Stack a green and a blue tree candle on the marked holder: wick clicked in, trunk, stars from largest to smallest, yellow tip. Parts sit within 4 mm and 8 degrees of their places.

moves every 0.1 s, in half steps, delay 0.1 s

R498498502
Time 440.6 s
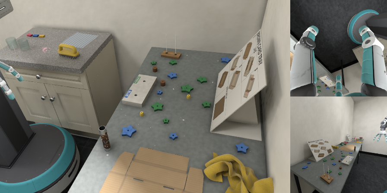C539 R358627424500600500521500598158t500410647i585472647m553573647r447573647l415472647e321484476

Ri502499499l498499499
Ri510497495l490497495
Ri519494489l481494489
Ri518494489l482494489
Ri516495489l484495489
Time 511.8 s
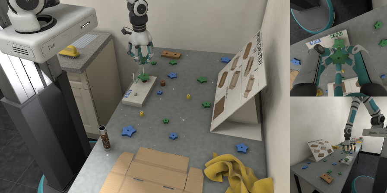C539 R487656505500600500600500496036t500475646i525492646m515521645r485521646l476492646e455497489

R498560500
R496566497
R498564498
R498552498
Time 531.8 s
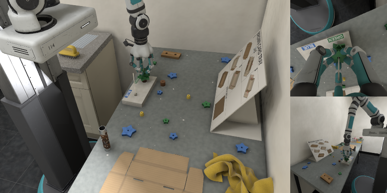C539 R488669505500600499600500495029t500477647i521492647m514518647r487518647l479493647e463508493

Rt500499499i501500499r499501499l499500499
Rt500499500i501499500m501501500l499500500
Rt500497500i503499500m502502500r498502500l497499500
Rt500498500m502503500
Rm502503500
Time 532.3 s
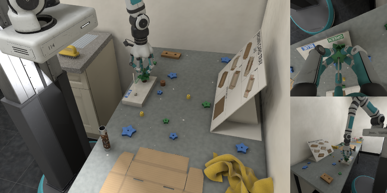C539 R488669505500600499600500495033t500475646i523492646m515519646r486519646l477492646e463508493

Ri501500500m501501500
hold
hold
R498486498m500501500
R498468498t500503499i496502498m497497498r503496498l505502498
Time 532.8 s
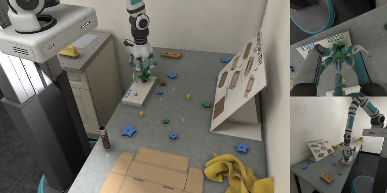C539 R488668505500600499600500495036t500474646i525492646m516521646r485520646l476492647e463507492

R498446500t500505498i493503497m495495497r505494497l508503497
R498430500t500500501i500500501m500500501r500500501l500500501
R498426500t500499501i501500501m501501501r499501501l499500501
R501432496t500497501i503499502m502502502r497504502l496498502
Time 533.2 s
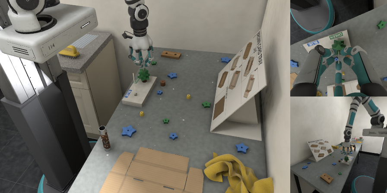C539 R488655505500600500600500495031t500476646i522493646m514519646r487518646l479493646e455497488

R514452488500496500500
R532470477500494500500
R555494462500492500500l499500500
R575510451500490500500
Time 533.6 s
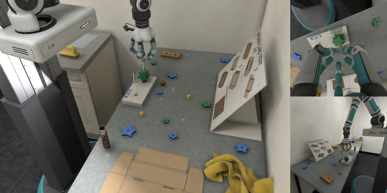C539 R493648502500600500600500498035t500475646i523493646m515520646r485520647l477492647e452493485

R582524444500488500500
R584528442500488500500
R582532442500488500500
R582536442500488498500
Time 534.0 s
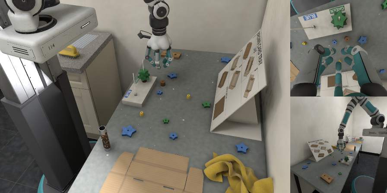C539 R513654489499600500600501508035t500475646i523493646m515520646r485520647l477492647e465502476

R582538444498488498500
R581538446498486498500
R579538446500488498500
R580540444500488498500
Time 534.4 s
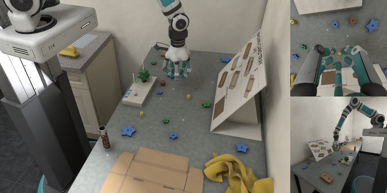C539 R531663477499600500598501518035t500475646i523493646m515520646r485520647l477492647e475515469

R580540444500488498500
R577540447498488498500
R570538452498488498500
R561534457500490498500
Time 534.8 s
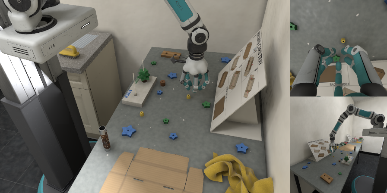C539 R546671467499600500597501525035t500475646i523493646m515520646r485520647l477492647e481527464

R546524467500494498500
R532516477
R518508487
R509504493
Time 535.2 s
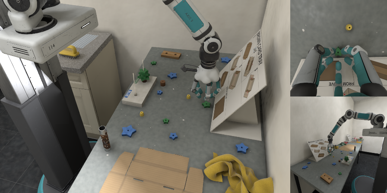C539 R555676460500600500596500529035t500475646i523493646m515520646r485520647l477492647e485539460

R503500496
hold
hold
hold
R498510498500498500500
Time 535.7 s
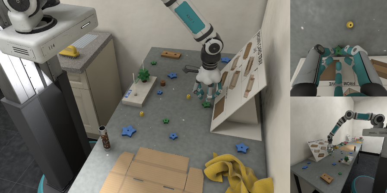C539 R556677460500600500596500529035t500475646i523493646m515520646r485520647l477492647e485541460

R500526498
R500538498500498500500
R500538498
R498530500
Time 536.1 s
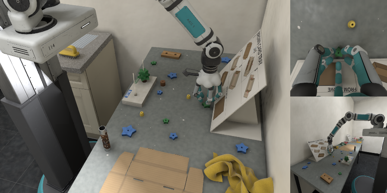C539 R557682460500600500595500530035t500475646i523493646m515520646r485520647l477492647e486545459

R496518499
R492506501
R488502502
R483500503
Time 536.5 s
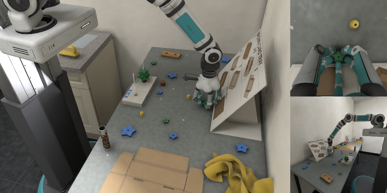C539 R556687460500600500595500530034t500475646i523493646m515520646r486520646l477492647e486549460

R481498505
hold
hold
R500500498
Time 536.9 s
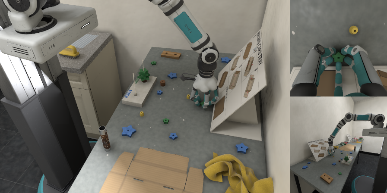C539 R554687461500600500595500530035t500475646i523493646m515520646r485520647l477492647e486547460

R503504496
R503506496
R500504498t500501500i499500500m499499500r501499500l502501500
R498502500t500504500i496501500m497496500r503496500l505502500
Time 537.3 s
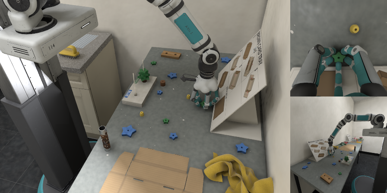C539 R555688460500600500595500530035t500475646i523493646m515520646r485520647l477492647e486549460

hold
Rt500504500i496501500m497496500r503496500l504501500
R498500500t500501500i498501499m499499499r501499499l502500499
Rt500503499i494502497m496495497r504495497l506502497
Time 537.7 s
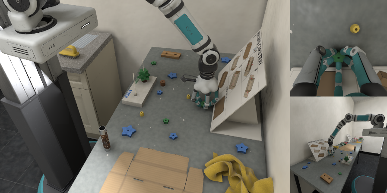C539 R555689460500600500595500530027t500478646i520493647m513517647r487517647l480494647e486549460

Rt500504498i493503496m495494496r504494496l508503496
R496498499m496495497
R496486499
R494470501500498500500i494502497
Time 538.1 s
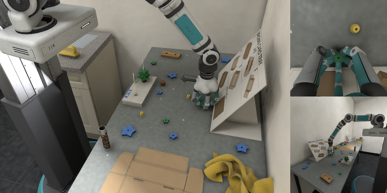C539 R555689460500600500595500530024t500480646i519494646m512516646r488516646l481494646e486549460

R480450511500496500500
R462438524500494500500
R443432538500492500500
R430432546500490500500
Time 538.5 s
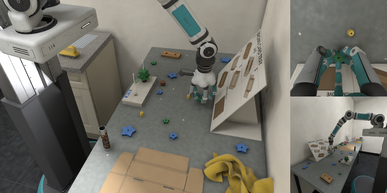C539 R551680463500600500594500533024t500480646i519494646m512516646r488516646l481494646e485539461

R422436548500490500500
R419442550500490500500
R419446552500492502500
R419448554502492502500
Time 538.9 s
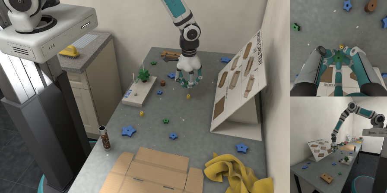C539 R535667473501600499592499540024t500480646i519494646m512516646r488516646l481494646e477519467

R417448554502490502500
R417450554500490502500
R417450554500490502500
R415452553500490500500
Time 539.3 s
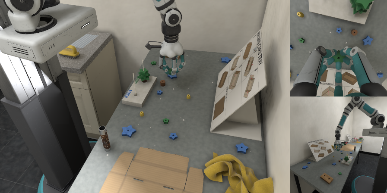C539 R516655486500600499589500546024t500480646i519494646m512516646r488516646l481494646e464502476

R415454553502490500500
R417454554502492502500
R423458549500492502500
R433464542500492500500
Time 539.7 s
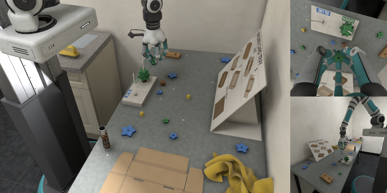C539 R501646497500600500586500552024t500480646i519494646m512516646r488516646l481494646e455493480

R448472532
R462480522
R476488512
R489492508
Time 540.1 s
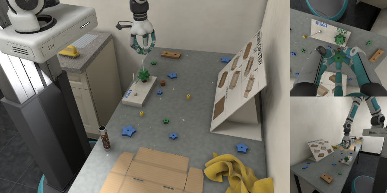C539 R489640504501600499584500555024t500480646i519494646m512516646r488516646l481494646e446487483

hold
hold
hold
R496498497
hold
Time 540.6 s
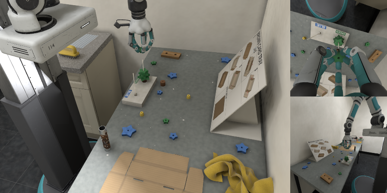C539 R488639505500600500584500555024t500480646i519494646m512516646r488516646l481494646e444487483

R498508498r504496497l507502496
R498522500
R498536500
R498544498
R498540498
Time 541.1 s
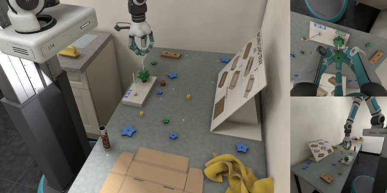C539 R488645505500600500584500555024t500480646i519494646m512516646r489516645l482494646e449491486

R498528498
R498518500
R496516499r503496498l507501497
R496522499
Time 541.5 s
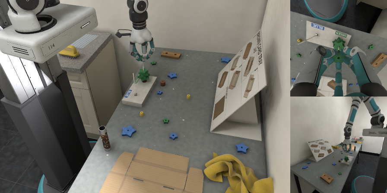C539 R488651505500600500584500555024t500480646i519494646m512516646r489516645l482494646e452494487

R498530498
R498542498
R498550500
R496548499
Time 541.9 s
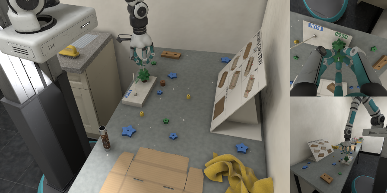C539 R488659505500600500584500555024t500480646i519494646m512516646r488516646l481494646e459501490

R498534500
R498520498t500501499i497501499m498498499r502498499l503501499
Rt500499500i499500500m500499500r500499500l501500500
Ri501500500m500501500r500501500l499500500
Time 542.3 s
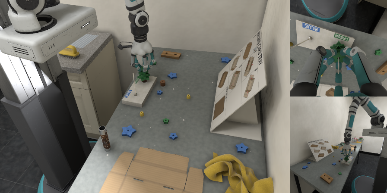C539 R488666505500600500584500555025t500479646i519493646m512516646r488516646l481493646e462506492

Rm501501500r500501500
Rt500499500i501500500r499501500l499500500
Ri501500500m501501500r499501500l499499500
Rt500498500i502499500m501501500l498499500
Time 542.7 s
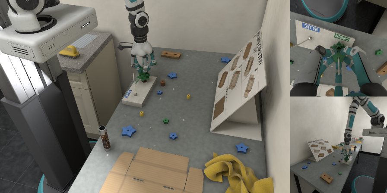C539 R488666505500600500584500555028t500478646i521493646m513517646r487517646l480493646e462506492

Rt500499500
Rt500499500m501501500r499501500
Rt500499500i502500500m501502500r499502500l498500500
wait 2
Rt500499500
R498490500t500498500i501499500m501501500r499501500l499500500
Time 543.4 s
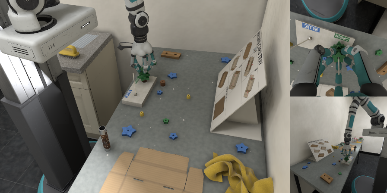C539 R488666505500600500584500555033t500476646i523493646m515520646r486520646l477492646e462505492

R498476500
R498454500
R496432497
R498420502
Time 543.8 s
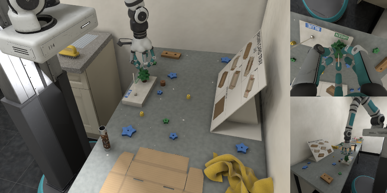C539 R488659505500600500584500555035t500474646i524492646m515521646r485520646l476492646e459502490

R501422508500502500500
R506444525500504502500
R511474548500506502500
R517506570500508500500
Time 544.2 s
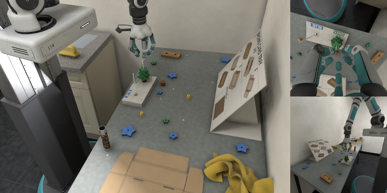C539 R489646511500600500585500553035t500474646i524492646m515521646r485521646l476492646e449492488

R521534584500510500500
R522552591500510500500
R522560591500510500500
R521564586502512500500
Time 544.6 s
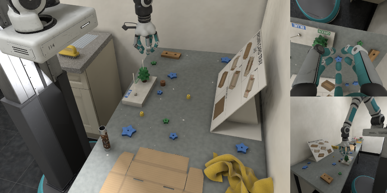C539 R494655530500600499589501546035t500474646i524492646m515521646r485521646l476492646e454503501

R519568584502512498500
R518568578502510498500
R517564572502508498500
R515552559502508498500
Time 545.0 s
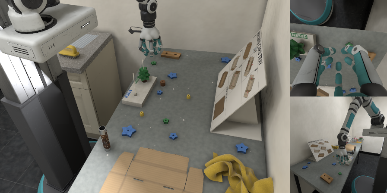C539 R499670547500600499592501539035t500474646i524492646m515521646r485521646l476492646e459520512

R511538544
R506524527
R502514514
R501504506
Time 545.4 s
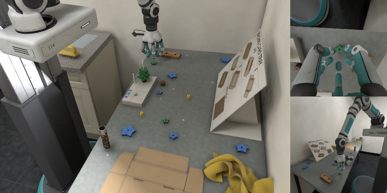C539 R500676554500600499593500537035t500474646i524492646m515521646r485521646l476492646e459527516

R500500502500502500500
hold
hold
hold
R498512498
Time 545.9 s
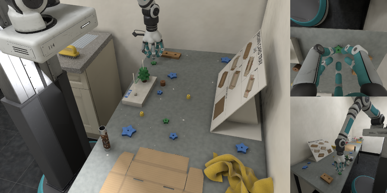C539 R500677554500600499593500536035t500474646i524492646m515521646r485521646l476492646e459528516

R498530498500498500500
R496544497
R498546500
R496536497
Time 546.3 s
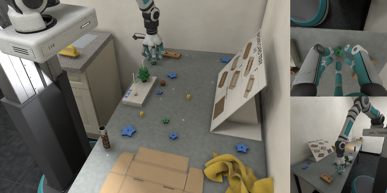C539 R500683554500600499593501537035t500474646i524492646m515521646r485521646l476492646e461533517

R498522498i499501500m499500500l501500500
R498510498t500504500i496502500m497497500r502497500l504501500
Rt500507500
R498500500t500504500i496501500l504501500
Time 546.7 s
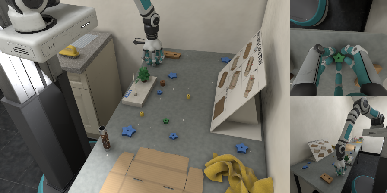C539 R500689554500600499593501537032t500476646i522493646m514519646r486520646l478493646e462538518

Rt500504500i496501500m498497500r502497500l504501500
Rt500504500i496501500m498497500r502497500l504501500
Ri496501500m498497500r502497500
Rt500499500i499501499m499499499r501499499
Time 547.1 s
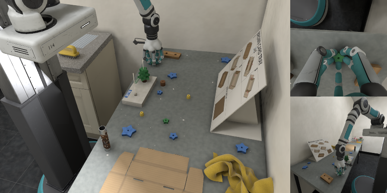C539 R500689554500600499593500537023t500482646i518494646m512517646r488516646l482494647e462538518

Rt500502498i495502497m497495497r503496497l506502497
Rt500504497i494502496m496494496r504495496l507502496
R498494498t500504498i494502497r504495497
R498482498
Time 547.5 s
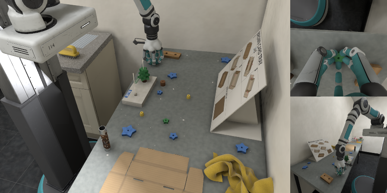C539 R500689554500600499593501537021t500482645i517494646m511515645r489515645l483494646e462538518

R497464493502502498500r503496498
R493442481502508500500
R490428462500514500500
R485422443500518500500
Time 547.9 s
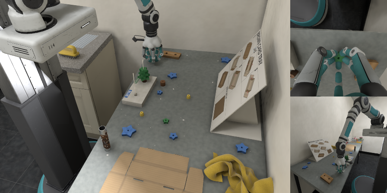C539 R500682552500600500594500535021t500482645i517494645m511515645r489515645l483494646e461531516

R481422430500520500500
R480424424498520500500
R478428420498520502500
R479430418500520502500
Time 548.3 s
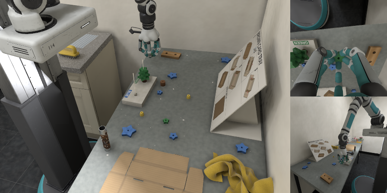C539 R496666539501600500598499521021t500482645i517494645m511515645r489515645l483494646e458513507

R479432418500520500500
R477434415498520500500
R477438417498518502500
R479444426500516502500
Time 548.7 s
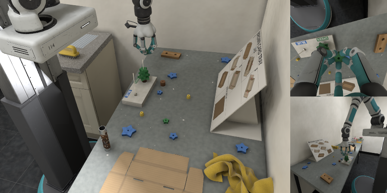C539 R491650519501600500600499505021t500482645i517494645m511515645r489515645l483494646e450494492

R482454436500514502500
R485466451498510500500
R491476468498506500500
R495484483
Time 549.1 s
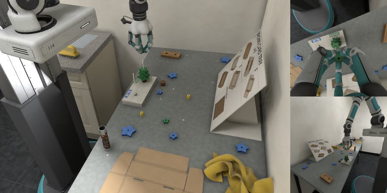C539 R488641507500600500600500496021t500482645i517494645m511515645r489515645l483494646e445487484

R497492491
R497496495
hold
hold
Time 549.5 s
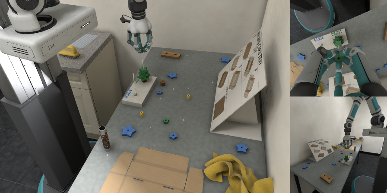C539 R488639505500600500600500495021t500482645i517494645m511515645r489515645l483494646e444487483

hold
R498518498
R496536497
R498546500
R498544500
